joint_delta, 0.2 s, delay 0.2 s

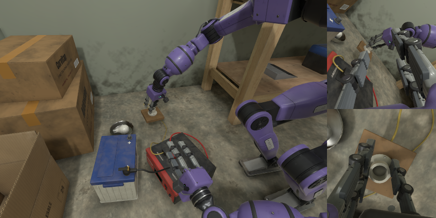R joints 35 69 -21 81 43 -47 93, 526 -553 164, 19 -24 -95, -92 -38 -9, 35. L joints 44 21 -17 81 117 -55 134, 524 -92 303, 18 -98 0, -41 -7 91, 46. Torso joints 13. Camera 667 258 806, -21 -75 -63, -97 24 3

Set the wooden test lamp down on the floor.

R593425451301540536369465 L500500500500501499499500
